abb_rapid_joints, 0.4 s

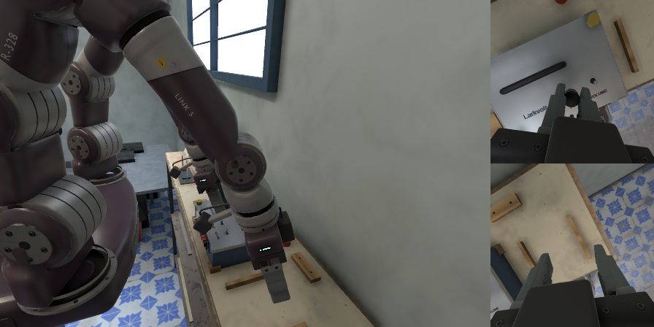R joints 18 -7 28 122 0 18 -1, 375 -291 1005, 30 -9 -95, -30 -95 0, 60. L joints -35 4 26 118 -2 13 2, 363 -21 977, 27 -18 -95, -56 -83 0, 21. Torso joints 699. Base. Camera 196 -556 1336, 36 85 -38, 93 -37 5
T_ROB_R: MoveAbsJ [18.0,-6.7,28.1,122.1,0.5,18.3,-0.8], vmax, fine, tool0;
T_ROB_R: g_MoveTo 60.1;
T_ROB_L: MoveAbsJ [-34.9,4.1,26.4,117.7,-1.7,12.8,2.3], vmax, fine, tool0;
T_ROB_L: g_MoveTo 20.8;
Set_torso [698.7];
Set_base [0.0,0.0,0.0];

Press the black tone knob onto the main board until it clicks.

T_ROB_R: MoveAbsJ [18.0,-6.7,28.1,122.1,0.6,18.3,-0.8], vmax, fine, tool0;
T_ROB_L: MoveAbsJ [-34.8,4.3,26.7,117.8,-0.2,12.1,0.8], vmax, fine, tool0;
T_ROB_L: g_MoveTo 0.0;
